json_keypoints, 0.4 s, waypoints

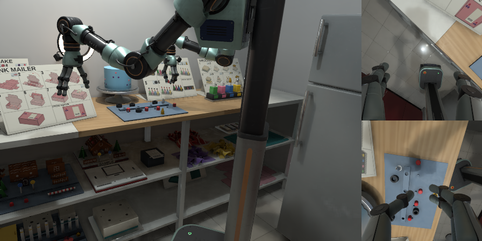R 413 -396 180, 0 -1 -100, -89 45 0, 30, tips 0 -24 145, 12 23 147, -12 23 147. L 590 199 219, 0 0 -100, 0 -100 0, 126, tips 0 75 145, 12 -74 147, -12 -74 147. Base. Camera -138 1067 466, 29 -90 -32, -94 -32 6
{"right": {"points": [413.5, -394.5, 300.2, 435.2, -406.8, 180.2, 390.8, -384.4, 180.2], "thumb": [0.0, -24.1, 145.2], "index": [11.5, 22.7, 146.9], "middle": [-11.5, 22.7, 146.8]}, "left": {"points": [590.0, 199.7, 339.0, 589.9, 126.1, 219.3, 589.8, 272.2, 218.6], "thumb": [0.0, 75.1, 145.5], "index": [11.5, -74.1, 146.5], "middle": [-11.5, -74.1, 146.5]}, "base": [0.0, 0.0, 0.000]}

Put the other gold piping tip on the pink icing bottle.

{"right": {"points": [412.9, -397.1, 299.5, 434.6, -408.6, 179.5, 390.7, -386.5, 179.6], "thumb": [0.0, -24.1, 145.1], "index": [11.5, 22.8, 146.8], "middle": [-11.5, 22.8, 146.7]}, "left": {"points": [589.4, 197.0, 339.6, 589.4, 124.0, 219.6, 589.3, 270.1, 219.6]}, "base": [7.6, 33.8, 0.032]}
